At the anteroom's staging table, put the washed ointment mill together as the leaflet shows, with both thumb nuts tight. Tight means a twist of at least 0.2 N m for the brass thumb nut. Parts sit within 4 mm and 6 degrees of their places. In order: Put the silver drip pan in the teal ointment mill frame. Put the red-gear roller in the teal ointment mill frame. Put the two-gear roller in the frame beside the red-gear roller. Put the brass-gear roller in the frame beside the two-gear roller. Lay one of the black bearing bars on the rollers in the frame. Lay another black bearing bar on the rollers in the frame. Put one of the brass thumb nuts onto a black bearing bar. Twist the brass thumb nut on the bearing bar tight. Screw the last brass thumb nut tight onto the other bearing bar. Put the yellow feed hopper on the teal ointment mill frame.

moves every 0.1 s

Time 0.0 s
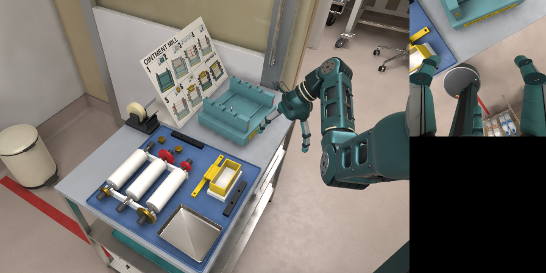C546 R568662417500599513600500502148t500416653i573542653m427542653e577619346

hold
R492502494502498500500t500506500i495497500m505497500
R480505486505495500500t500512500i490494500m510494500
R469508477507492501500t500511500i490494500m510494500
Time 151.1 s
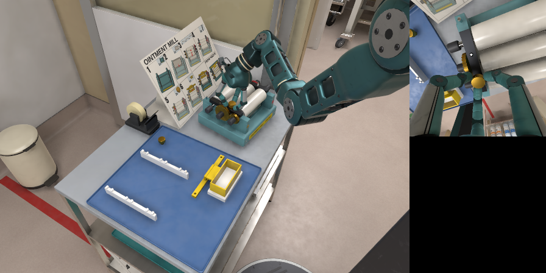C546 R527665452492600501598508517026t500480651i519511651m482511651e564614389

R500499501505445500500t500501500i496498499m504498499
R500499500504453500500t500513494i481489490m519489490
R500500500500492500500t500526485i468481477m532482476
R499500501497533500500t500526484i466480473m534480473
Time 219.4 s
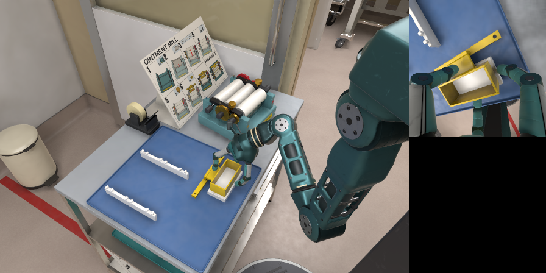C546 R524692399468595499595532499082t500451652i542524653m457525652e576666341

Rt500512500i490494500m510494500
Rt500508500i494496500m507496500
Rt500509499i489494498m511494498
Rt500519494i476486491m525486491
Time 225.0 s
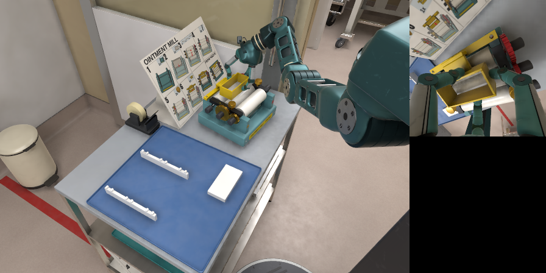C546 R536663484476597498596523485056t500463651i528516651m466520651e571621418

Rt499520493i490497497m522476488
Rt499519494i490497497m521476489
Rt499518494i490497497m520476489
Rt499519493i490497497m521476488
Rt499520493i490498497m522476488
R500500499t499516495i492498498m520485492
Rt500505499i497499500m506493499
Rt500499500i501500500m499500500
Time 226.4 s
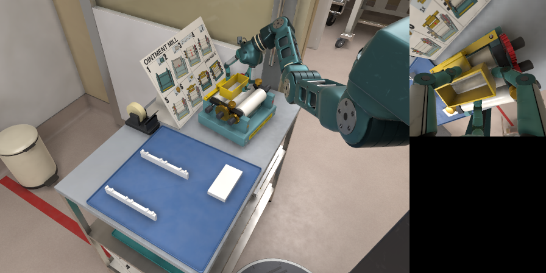C546 R536663484476597498596523485072t500455652i535520652m460523652e571622417

Rt500495501i508505501m496502501
hold
Rm501499500
R500498500
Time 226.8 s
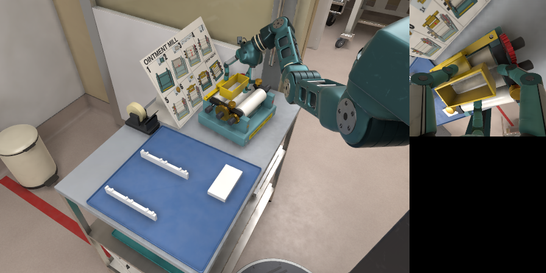C546 R536663484476597498596523485085t500450653i543525653m456526653e571622417

R501489499
R501478498
R502470494
R503465489
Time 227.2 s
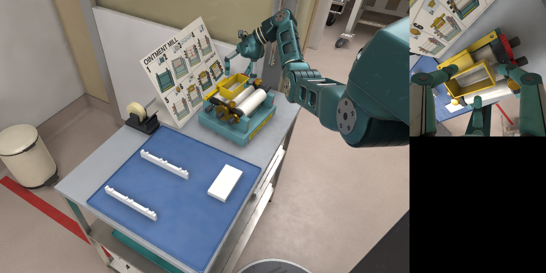C546 R537655483476597498596523485084t500450653i543525653m456525652e571621418

R504465482
R505466478
R506471478
R506477481
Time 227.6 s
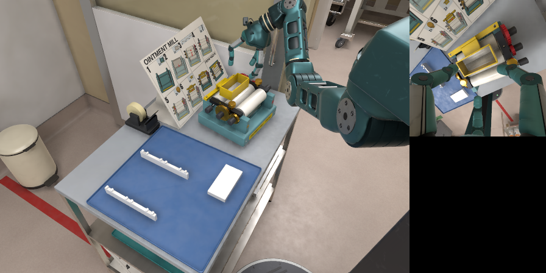C546 R539640474476597499596523485084t500450653i543525653m456525652e572623416

R504483485
R502489490
R501494495
hold
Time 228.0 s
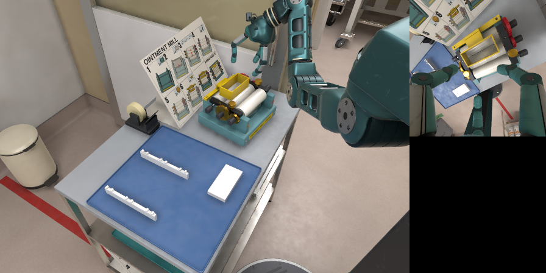C546 R540635470476597498596523485084t500450653i543525653m456525652e573624416

hold
R500500500
hold
hold
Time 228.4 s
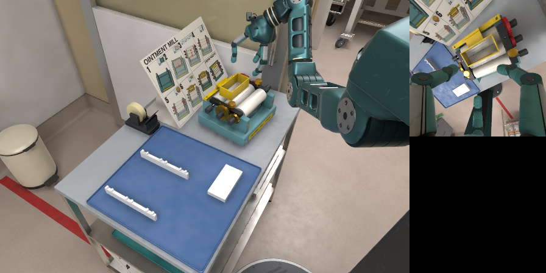C546 R540635470476597498596523485084t500450653i543525653m456525652e573624416

hold
hold
hold
hold
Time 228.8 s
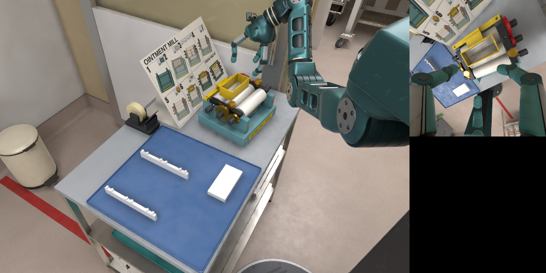C546 R540635470476597498596523485084t500450653i543525653m456525652e573624416

done
